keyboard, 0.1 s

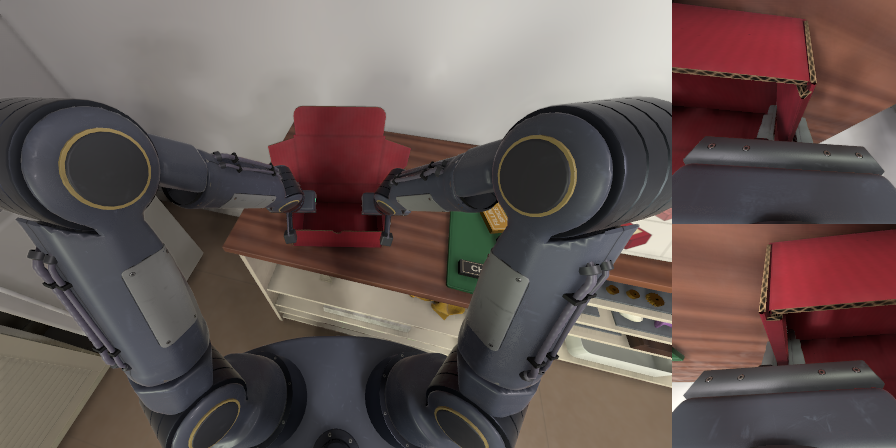R 119 577 446, 1 88 47, -100 0 2, 9. L -102 571 450, 2 88 48, -100 1 2, 20. Base. Head 0 55. Camera 1406, 0 82 57, 100 0 0

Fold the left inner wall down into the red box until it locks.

R> x1 L> x3
